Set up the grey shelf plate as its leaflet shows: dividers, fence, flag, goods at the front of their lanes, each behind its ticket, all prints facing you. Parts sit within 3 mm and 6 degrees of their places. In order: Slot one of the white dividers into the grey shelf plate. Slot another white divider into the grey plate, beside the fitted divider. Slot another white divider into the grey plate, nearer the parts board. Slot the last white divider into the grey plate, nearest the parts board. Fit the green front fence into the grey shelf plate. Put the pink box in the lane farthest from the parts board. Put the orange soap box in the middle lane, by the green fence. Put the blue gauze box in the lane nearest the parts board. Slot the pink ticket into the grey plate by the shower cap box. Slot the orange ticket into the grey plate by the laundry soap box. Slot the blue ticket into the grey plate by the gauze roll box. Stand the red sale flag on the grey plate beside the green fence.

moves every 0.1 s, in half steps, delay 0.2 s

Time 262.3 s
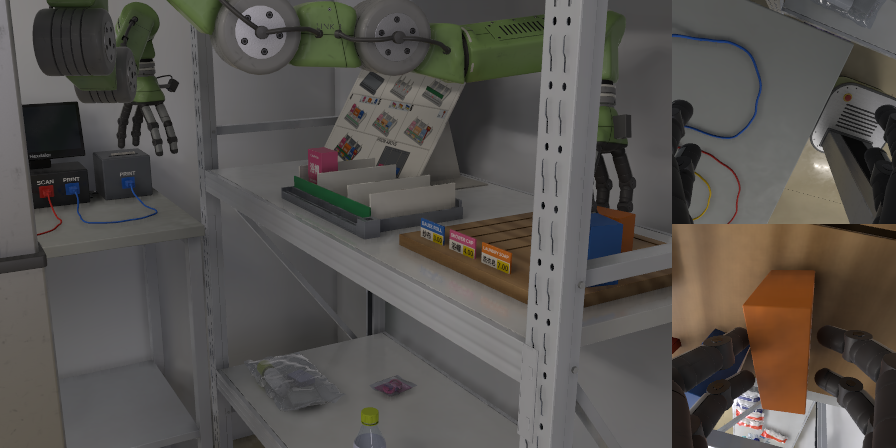C516 R591573510500596472577517561044t518470646i518530647m482530646r482470646e516510505 L397572663501600500572500431126t518574647i518426647m482426647r482574647e400528589

Rt500505500i500495500m500495500r500504500
Rt500499500i500499500m500495500r500499500
Rt500501500i500498500m500499500r500501500
Rt500505498i500492498m500494498r500508498
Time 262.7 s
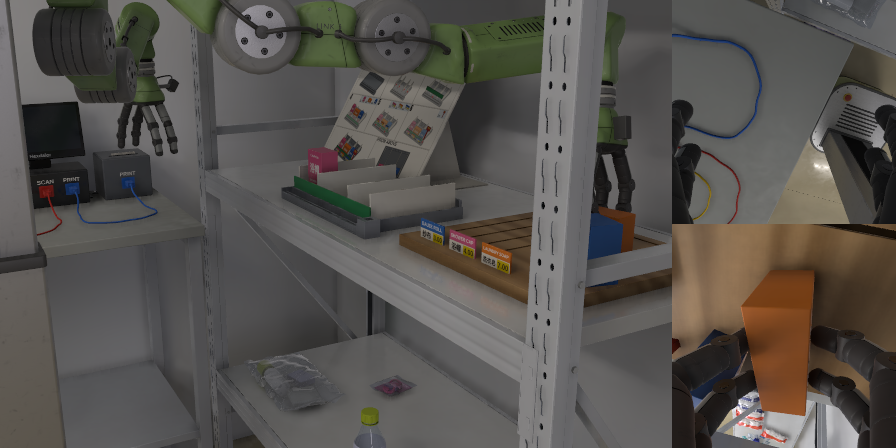C516 R591573510501596472577517561037t518474647i518526647m482526646r482473647e516511505 L397572663501600500572500431126t518574647i518426647m482426647r482574647e400528589

R496500499t500510497i500487496m500489496r500514496
Rt500512496i500485495m500486495r500517495
Rt500511497m500486496r500515496
hold
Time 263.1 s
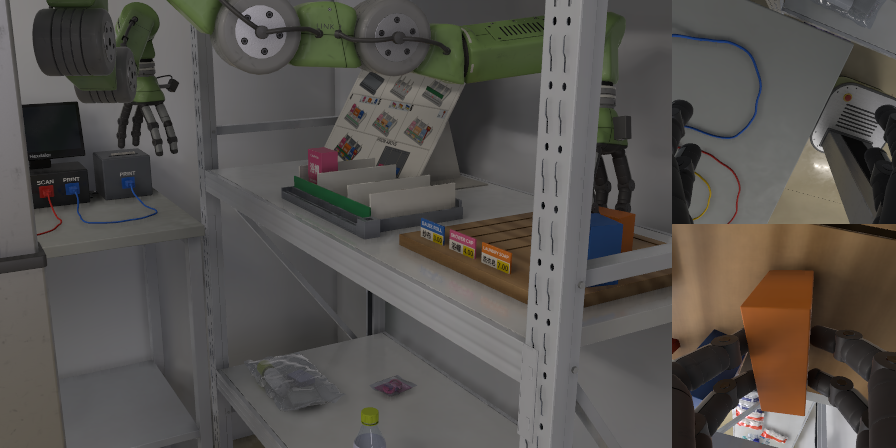C516 R591573510501596473577517561034t518475646i518525646m482524646r482474646e516511505 L397572663501600500572500431126t518574647i518426647m482426647r482574647e400528589

hold
R496480499502500500500e500478500
R492462503502502502500e500474500
R478462513e491490507
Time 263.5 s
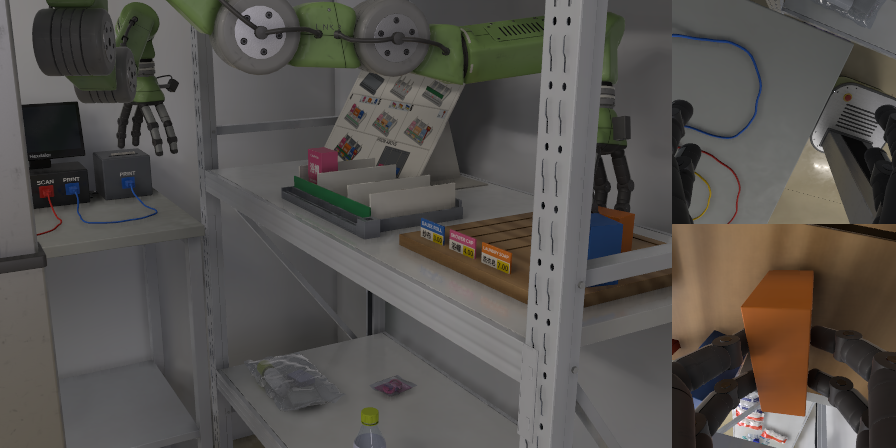C516 R591572510500596473577517562034t518475646i518525646m482524646r482475646e516509505 L397572663501600500572500431126t518574647i518426647m482426647r482574647e400528589

R458476528500502500500
R437478546500504500500
R421478560500504500500
R414478565500504500500
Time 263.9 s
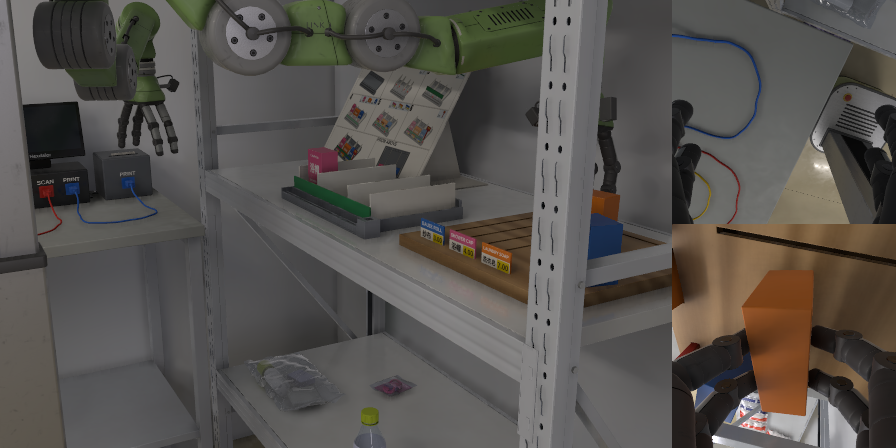C516 R585566514500596473578517560034t518475646i518525646m482524646r482475646e513509506 L397572663501600500572500431126t518574647i518426647m482426647r482574647e400527588

R412478565500506502500
R412480565500506502500
R412480565500506502500
R414480565500506502500
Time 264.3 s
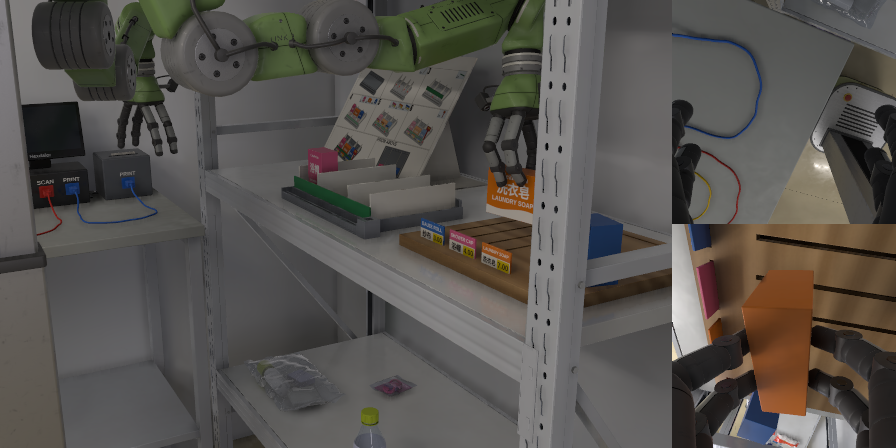C516 R564561530499596473580516557034t518475646i518525646m482524646r482475646e497510511 L397572663501600500572500431126t518574647i518426647m482426647r482574647e400527588

R414480565502506502500
R414482567502506502500e459490521
R417486571500506502500e466496526
R426490579500506502500e477492533
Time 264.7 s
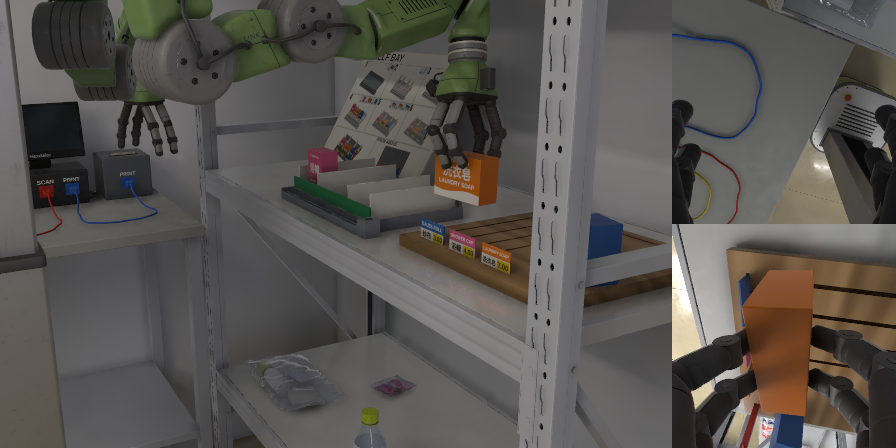C516 R546558545498597474583516554034t518475646i518525646m482524646r482475646e486507515 L397572663501600500572500431126t518574647i518426647m482426647r482574647e400528589

R432494585500506502500
R434498586500506502500e486486544
R436498586e486490544
R436498586502504500500e487492547
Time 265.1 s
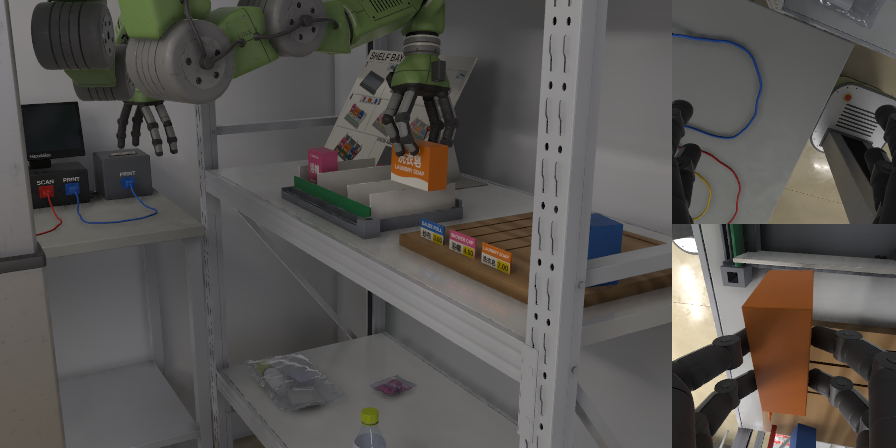C516 R532557560497596473584517551034t518475646i518525646m482524646r482475646e482506520 L397572663501600500572500431126t518574647i518426647m482426647r482574647e400527589

R436496586502506500500e487488551
R434496584502506500500e489490553
R436496582502506500500e488492555 Le500500502
R443498573
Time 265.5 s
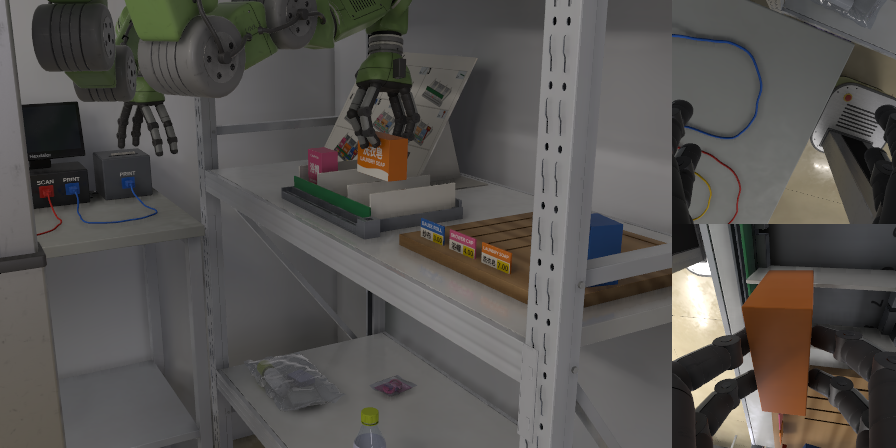C516 R519557580496596473586517548034t518475646i518525646m482524646r482475646e479503531 L397572664501600500572500431126t518574647i518426647m482426647r482574647e400528589

R453498560502504500500
R471512536
R484528516
R494546503
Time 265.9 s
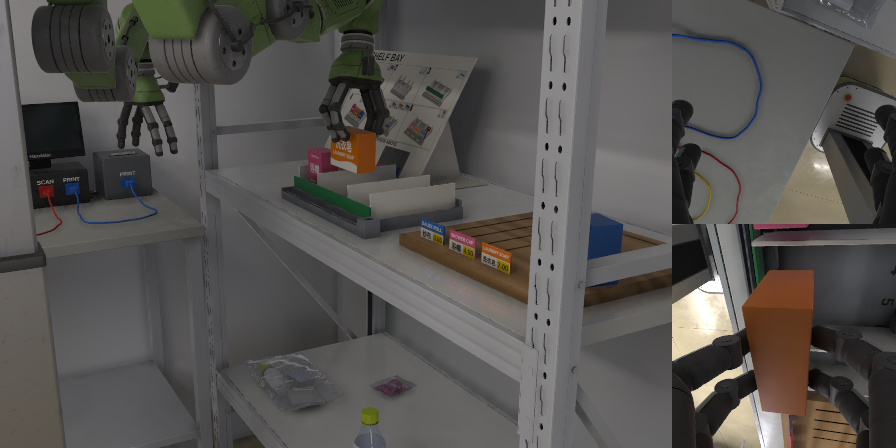C516 R507558596495596473588517545034t518475646i518525646m482524646r482475646e476501543 L397572664501600500572499431126t518574647i518426647m482426647r482574647e400528588

R498558498
R501556496
R500542498
R498522498
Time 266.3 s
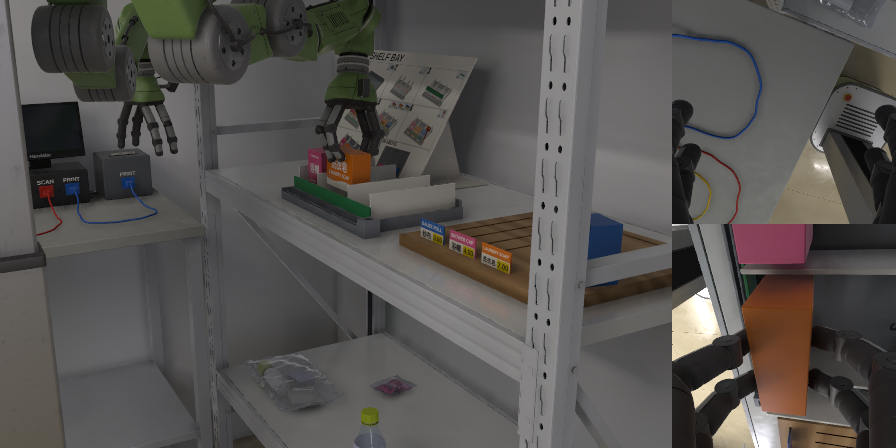C516 R506568597494596473588517545034t518476646i518525646m482524646r482475646e475507544 L397572663501600500572500431126t518574647i518426647m482426647r482574647e400528588

R499506496
R499498496
hold
hold
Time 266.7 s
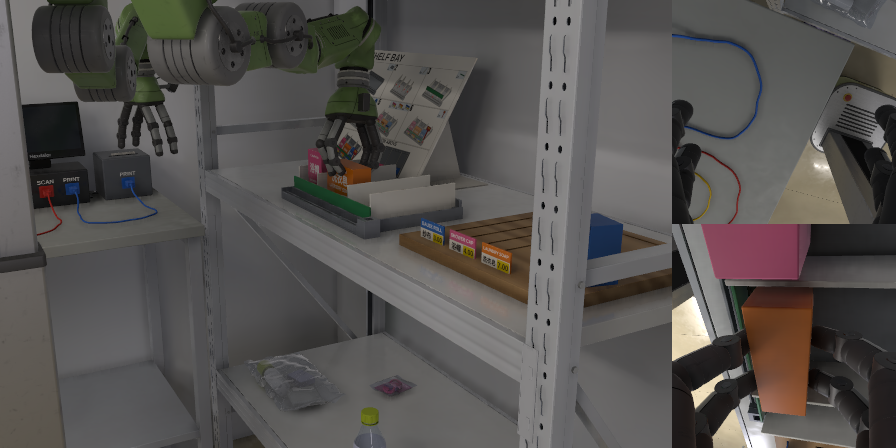C516 R506573597495596474588517545034t518476646i518525646m482524646r482475646e475511544 L397572664501600500572499431126t518574647i518426647m482426647r482574647e400528588

hold
R501496496
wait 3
R499498496
R497502494500500498500
R497504494501500496500
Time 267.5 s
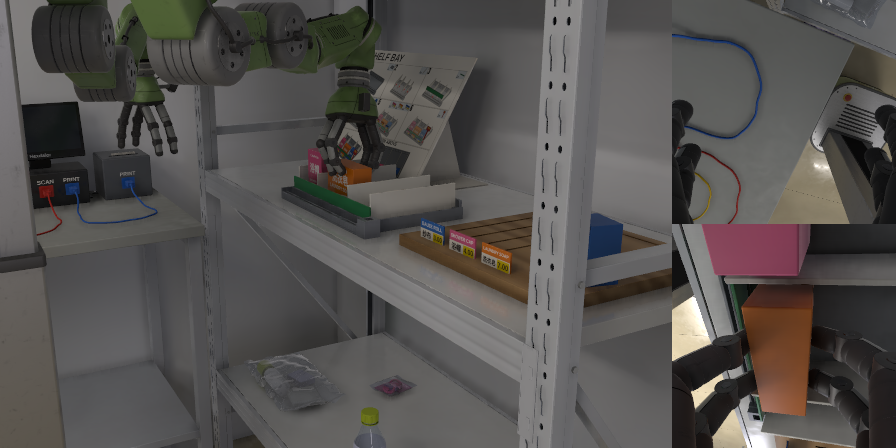C516 R506573597495596474588517545034t518475646i518525646m482524646r482475646e475511543 L397572664501600500572499431126t518574647i518426647m482426647r482574647e400528588

R497506494501498496500
R497506494
R499506496
R498506498
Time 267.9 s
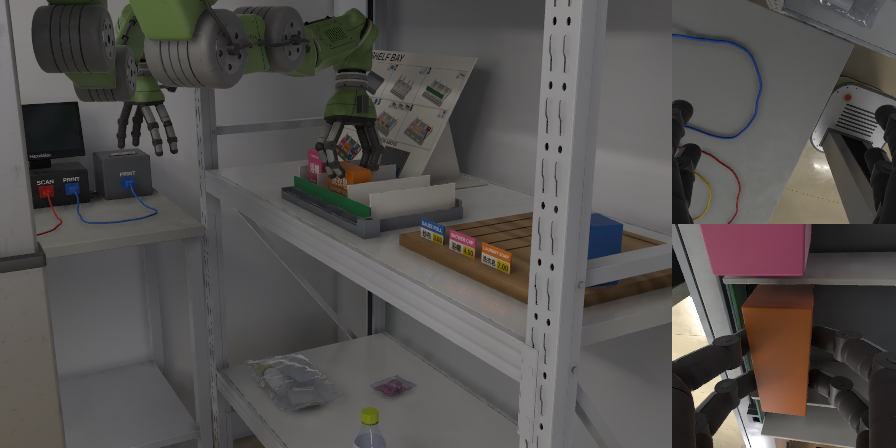C516 R506574596497597474588515546034t518475646i518525646m482524646r482475646e474513542 L397572664501600500572499431126t518574647i518426647m482426647r482574647e400528588

R498504498
R498504498
R499504496
R499502496
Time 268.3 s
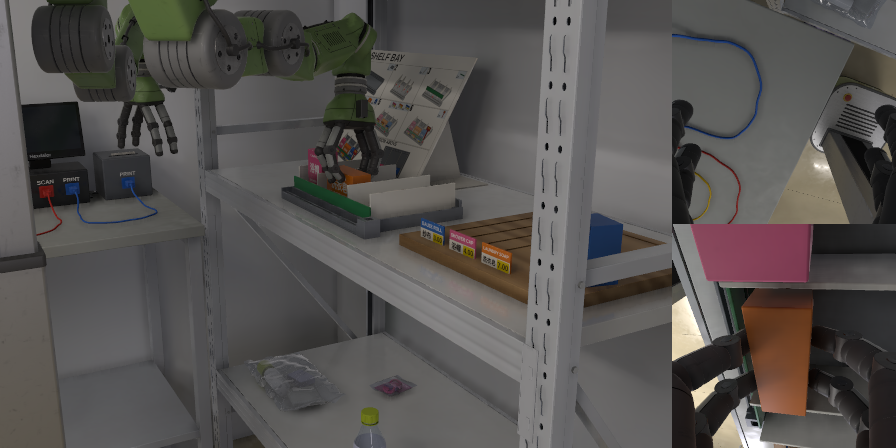C516 R506576596497596474588515546034t518475646i518525646m482524646r482475646e474514542 L397572664501600500572499431126t518574647i518426647m482426647r482574647e400528588

hold
hold
Rt500507498i500489497m500489497r500511497
R499500496t500502499i500496499m500496499r500504499
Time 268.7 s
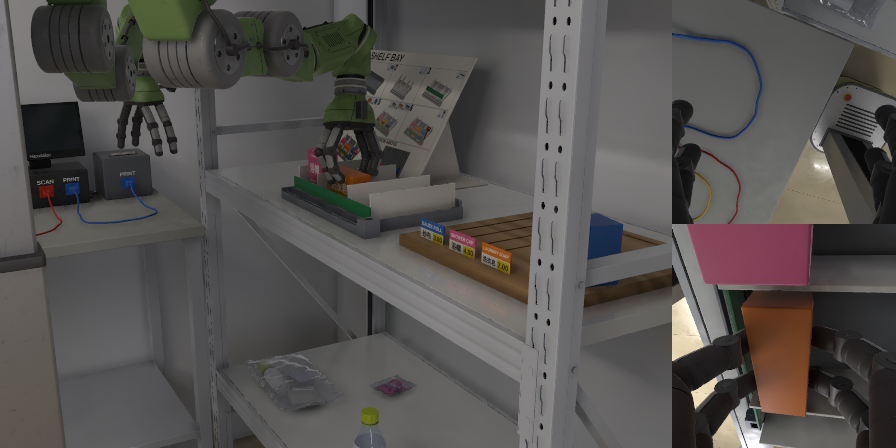C516 R506576596497597474588515546034t518475646i518525646m482524646r482475646e474514542 L397572663501600500572499431126t518574647i518426647m482426647r482574647e400528588

Rt500499500i500501500m500501500r500499500
Rt500499500i500501500m500501500r500499500
Rt500499500i500502500m500502500r500499500
R501498496t500498500i500502500m500502500r500498500
Rt500494500i500506500m500506500r500494500
R500496498t500493500i500506500m500507500r500493500
R498480498i500505500r500495500
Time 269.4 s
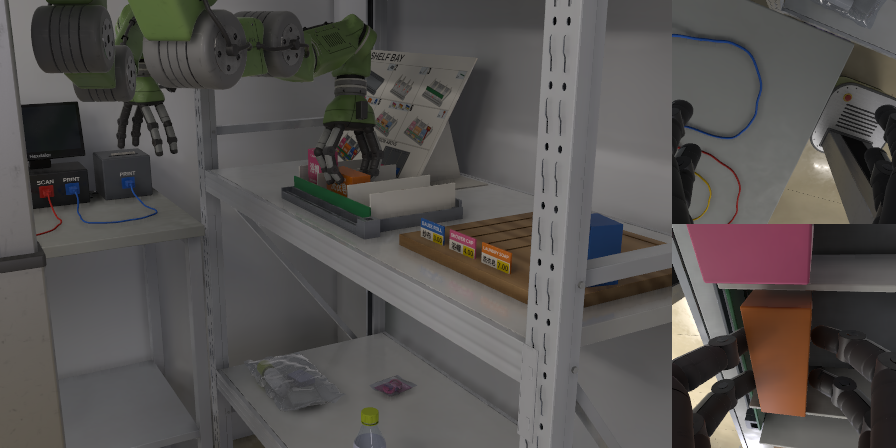C516 R506576596497596474588515546040t518472646i518528646m482527646r482472646e474514542 L397572664501600500572499431126t518574647i518426647m482426647r482574647e400528588

R498460498
R498450498
R499450494t500497500i500504500m500504500r500497500
R508462483498502498500r500496500
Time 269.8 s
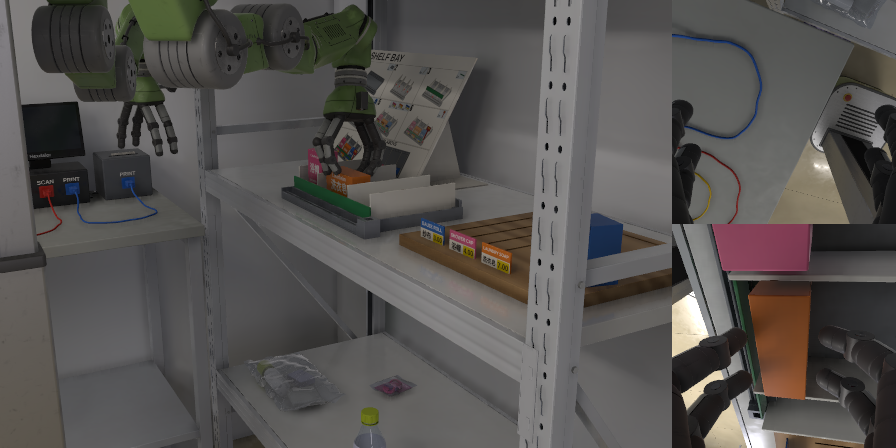C516 R506571596497597474588515546051t518466646i518533646m482533646r482466646e474512542 L397572664501600500572499431126t518574647i518426647m482426647r482574647e400528588

R519476468
R534486446498502498500
R551490426496504497500
R559494413497506495500t500499500
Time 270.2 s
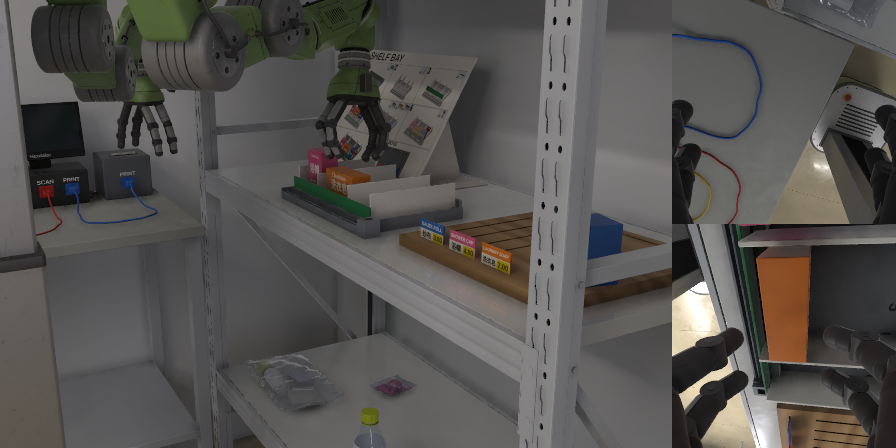C516 R509564592498596474588514545057t518464646i518537646m482537646r482463646e474507540 L397572664501600500572499431126t518574647i518426647m482426647r482574647e400528588

R561494408497506495500
R559492407495504495500
R561492410495504495500
R561492412495506495500
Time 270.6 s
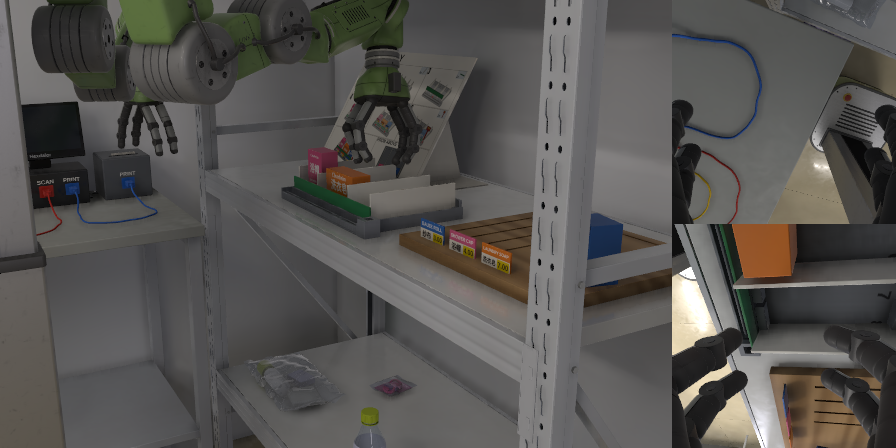C516 R522563573500596472590512541058t518463646i518537646m482537646r482462646e477508529 L397572663501600500572499431126t518574647i518426647m482426647r482574647e400528588

R561492410495506495500
R561492410497504494500
R561494408497504494500
R561494408495506495500e517500468
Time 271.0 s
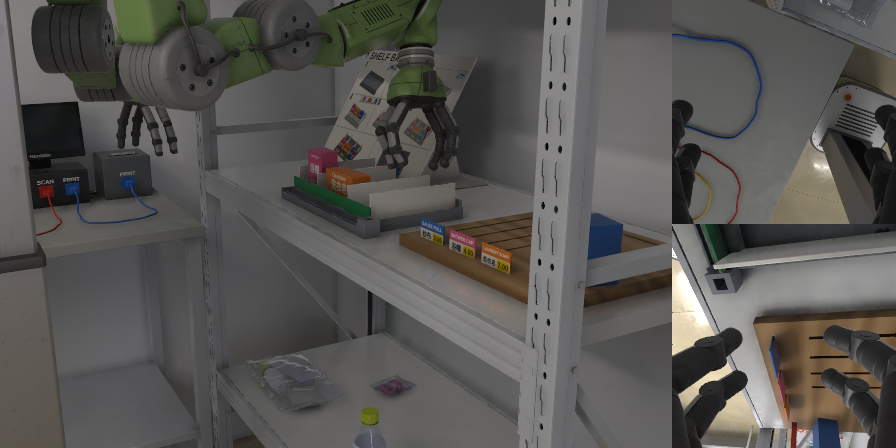C516 R536561554502595469592510537058t518463646i518537646m482537646r482462646e480510520 L397572664501600500572499431126t518574647i518426647m482426647r482574647e400528589

R561492410495506495500
R561492410497504494500
R559494409497504494500e520502471
R561492410497504494500e524500473 Le500496500
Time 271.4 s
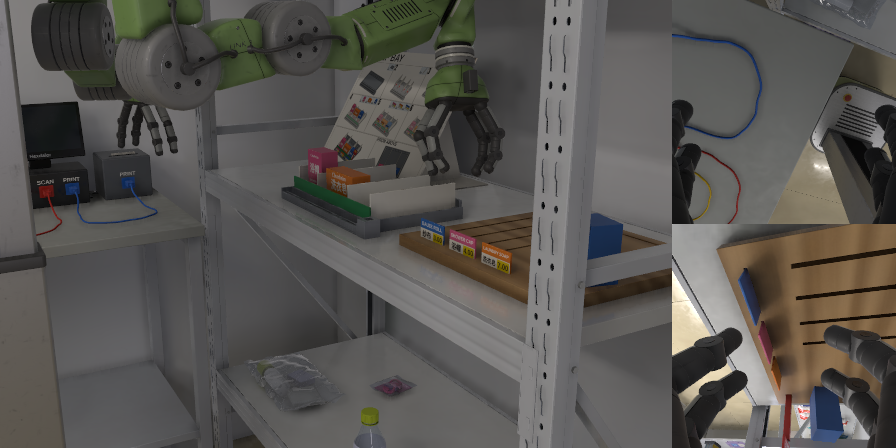C516 R551560532504594466594507533058t518463646i518537646m482537646r482462646e485512510 L397572663501600500572499431126t518574647i518426647m482426647r482574647e400527589

R561490412497504494500
R561494412495504493500
R563492410495504493500
R561492410497506494500
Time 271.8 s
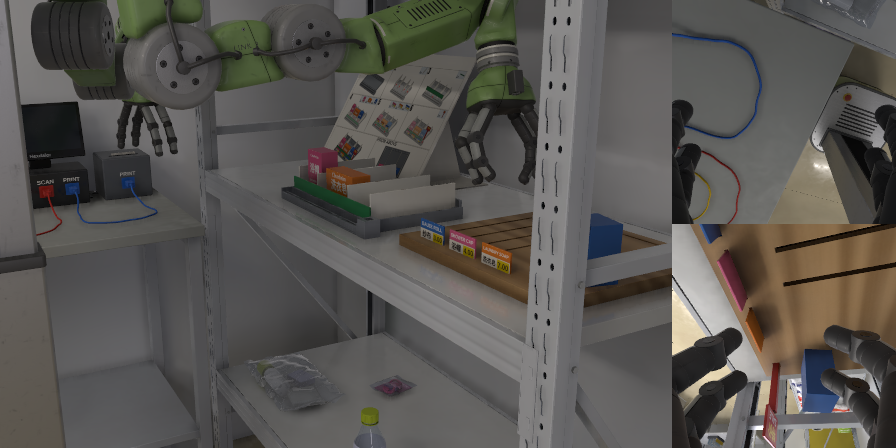C516 R563558515506593464595505530058t518463646i518537646m482537646r482462646e489512506 L397572663501600500572499431126t518574647i518426647m482426647r482574647e400527588

R559492413497506494500
R553492421497504494500
R546494432497502494500
R531504454
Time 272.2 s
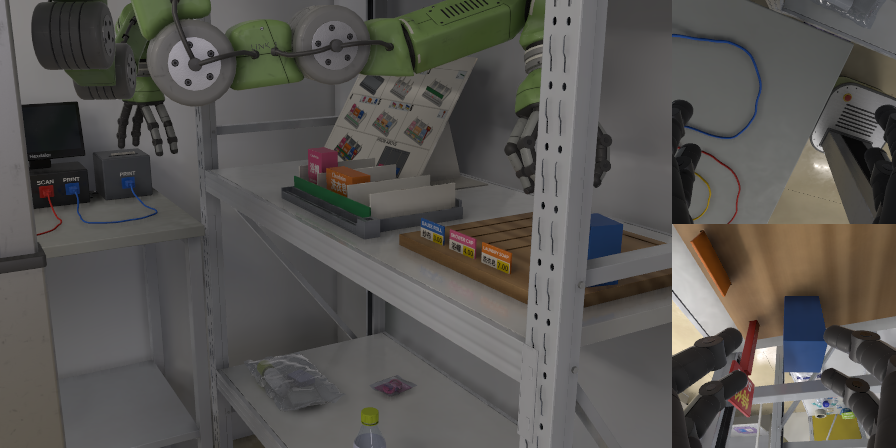C516 R578557493508592461597502525058t518463646i518537646m482537646r482462646e499512499 L397572663501600500572500431126t518574647i518426647m482426647r482574647e400527588

R515514476499500496500
R505510491
R500502500500500498500
hold
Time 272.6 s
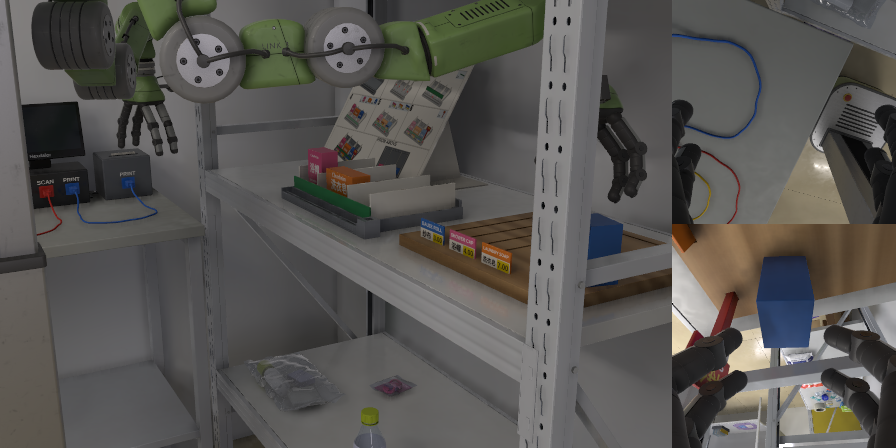C516 R583559486510591460597500525058t518463646i518537646m482537646r482462646e502513496 L397572663501600500572500431126t518574647i518426647m482426647r482574647e400527588

hold
hold
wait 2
R496500499
hold
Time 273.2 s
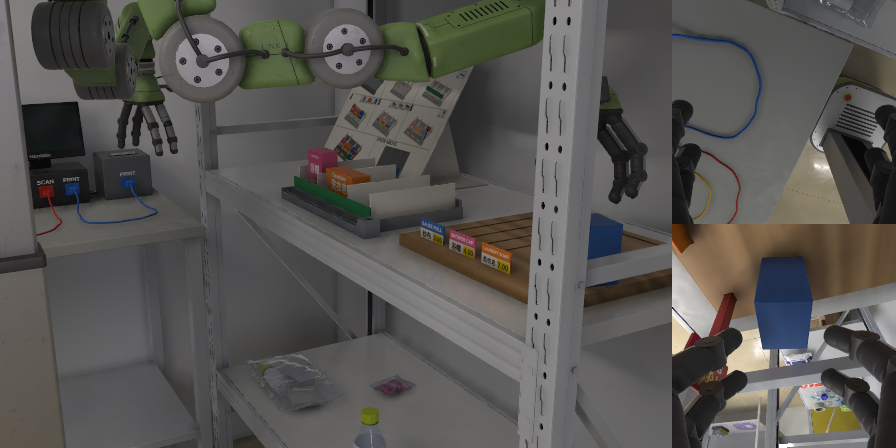C516 R583559487510591460597500525058t518463646i518537646m482537646r482462646e502514496 L397572663501600500572500431126t518574647i518426647m482426647r482574647e400527588

hold
R498498500
hold
R500508500
R500522500
R500530500
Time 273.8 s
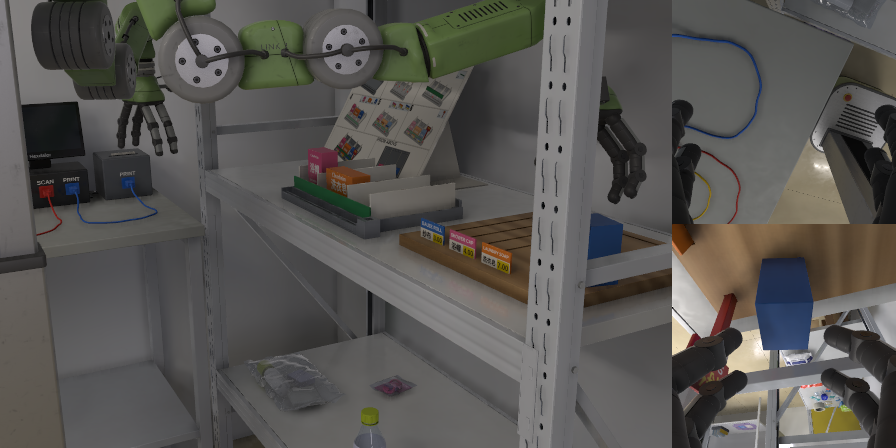C516 R583559487510591460597500525058t518463646i518537646m482537646r482462646e501514496 L397572663501600500572500431126t518574647i518426647m482426647r482574647e400527588

R498534500500500500500
R498534500
R498530500
R498520498t500504500i500495500m500495500r500505500
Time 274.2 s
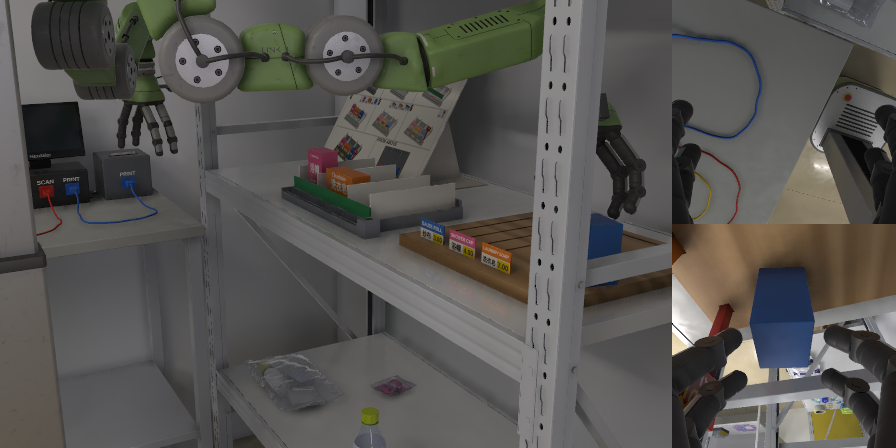C516 R583566487510591460597500524058t518463646i518537646m482537646r482462646e501517496 L397572663501600500572500431126t518574647i518426647m482426647r482574647e400527588

R498510498
R498504498t500504500i500495500
Rt500504500i500495500m500495500r500504500
Rt500504500i500495500r500504500
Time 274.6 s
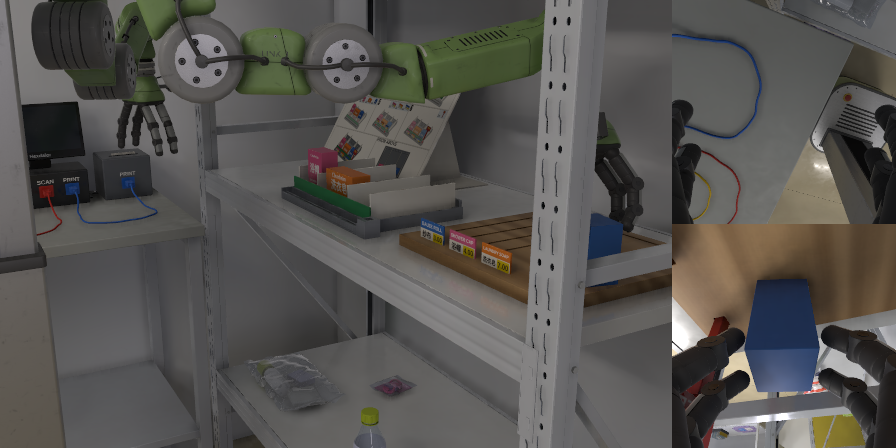C516 R583570487510591460597500525052t518465646i518534646m482534646r482465646e501518496 L397572663501600500572500431126t518574647i518426647m482426647r482574647e400527588

Rt500504500i500495500m500495500r500504500
Rt500504500i500495500m500496500r500504500
Rt500499500i500501500m500499500r500500501
Rt500503500i500495499m500495499r500505499
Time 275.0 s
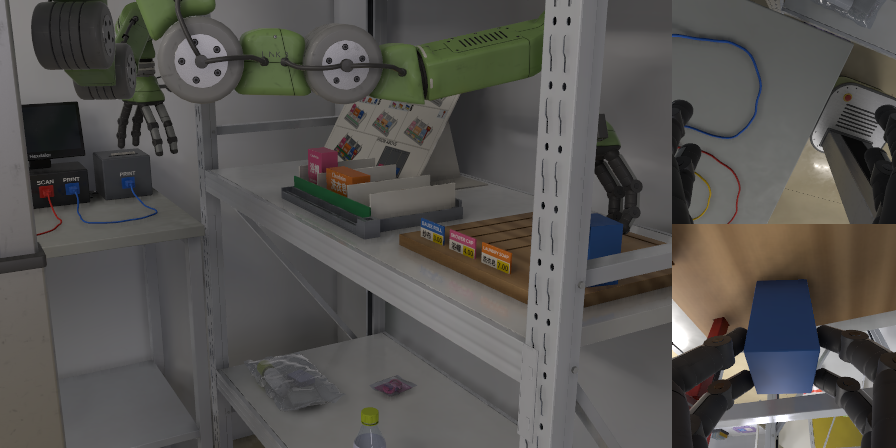C516 R583570487510591460597500525043t518470646i518529647m482529646r482470646e501518496 L397572663501600500572500431126t518574647i518426647m482426647r482574647e400527588

Rt500507498i500489497m500489497r500511497
R498498500t500511498i500484496m500485496r500516496
R498484500
R498462500r500514497
R496452501502498502500e506486501 Le500498500
R492458503501494504500
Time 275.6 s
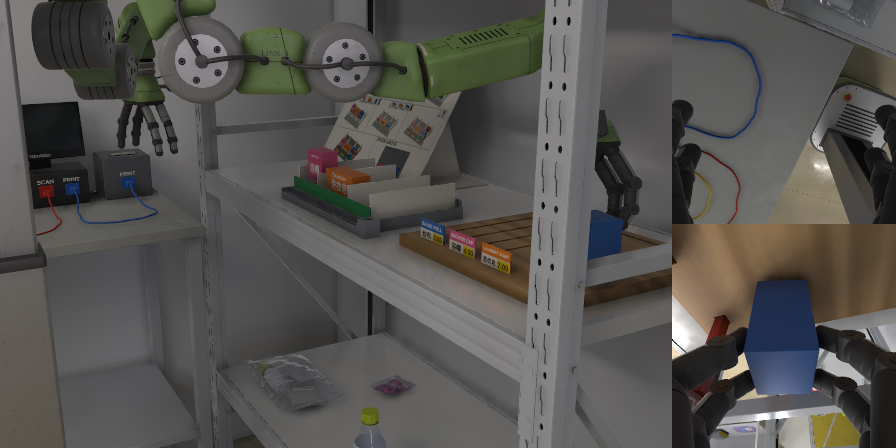C516 R583568487510591460597500525040t518471646i518527646m482527646r482472646e501518496 L397572663501600500572500431126t518574647i518426647m482426647r482574647e400527588

R487472508501488506500
R481486518503478510500
R474496525504472515500
R472498526506470515500
